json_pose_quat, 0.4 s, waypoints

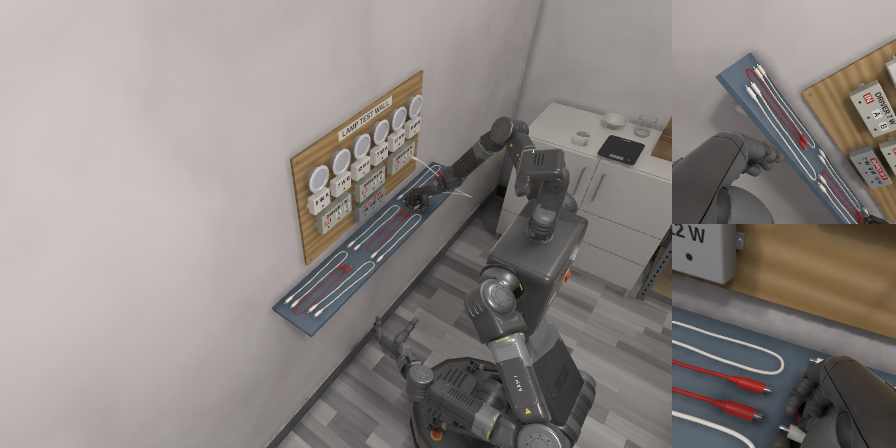R 541 -299 876, 3 42 -91, 100 -5 0, 9, tips 18 30 106, 18 64 108, 7 44 73, -10 41 66, -22 39 60. L 242 288 1009, 36 -93 -6, -88 -36 32, 96, tips 15 12 123, 21 -106 124, 4 -106 125, -13 -107 122, -28 -104 102. Base. Camera -169 984 2149, 49 -55 -68, -77 -63 -5
{"right": {"position": [0.541, -0.299, 0.876], "rotation": [0.147, -0.709, -0.672, -0.157], "gripper": 0.009, "thumb": [0.018, 0.030, 0.106], "index": [0.018, 0.064, 0.108], "middle": [0.007, 0.044, 0.073], "ring": [-0.010, 0.041, 0.066], "little": [-0.022, 0.039, 0.060]}, "left": {"position": [0.242, 0.288, 1.009], "rotation": [0.476, 0.659, -0.307, 0.495], "gripper": 0.096, "thumb": [0.015, 0.012, 0.123], "index": [0.021, -0.106, 0.124], "middle": [0.004, -0.106, 0.125], "ring": [-0.013, -0.107, 0.122], "little": [-0.028, -0.104, 0.102]}, "base": [0.000, 0.000, 0.000]}

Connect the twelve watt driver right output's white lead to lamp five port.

{"right": {"position": [0.538, -0.324, 0.872], "rotation": [0.149, -0.710, -0.670, -0.156], "thumb": [0.017, 0.030, 0.107], "middle": [0.006, 0.044, 0.075], "ring": [-0.010, 0.040, 0.066], "little": [-0.021, 0.039, 0.060]}, "left": {"position": [0.242, 0.286, 1.010]}}
